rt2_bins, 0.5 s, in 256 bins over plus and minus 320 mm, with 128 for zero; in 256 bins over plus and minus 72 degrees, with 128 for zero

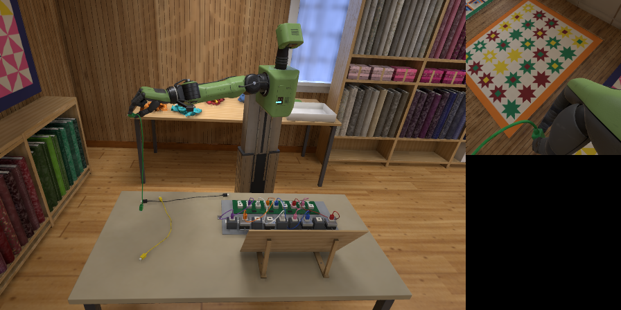R 425 -731 1439, 0 -74 -68, 26 -65 71, 2, tips 15 35 124, 16 58 125, 6 45 62, -10 43 56. Base. Camera 1428 -674 1801, -84 27 -47, 28 96 6

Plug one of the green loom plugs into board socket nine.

0 139 160 175 98 131 155 255 128 128 128 128 128 128 128 128 128 128 128 128 128 128 128
